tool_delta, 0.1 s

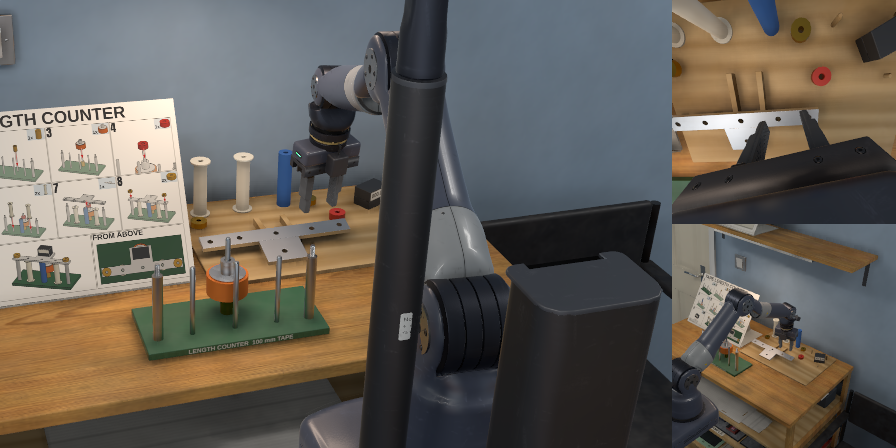R 22 866 1749, -8 99 10, 83 1 56, 46. Base. Camera 1805, 3 46 89, 100 -6 0

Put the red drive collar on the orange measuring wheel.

R522544522500502502500 B500500500
